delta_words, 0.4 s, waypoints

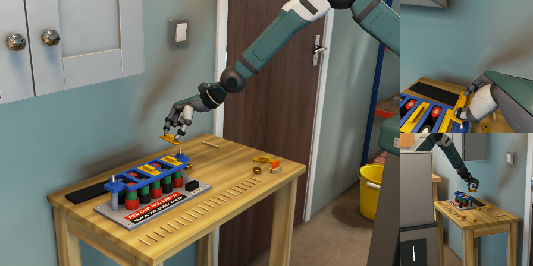R -71 481 1256, -42 84 -36, -65 0 76, 19, tips 15 24 124, 15 70 126, 7 44 65. Base. Camera 628, 1 35 93, 100 -2 0

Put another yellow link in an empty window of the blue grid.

R left 25 down 21 near 68 tipaway 1 ccw 7 tipright 1 close 15t500506499i501493499m500500500 B500500500
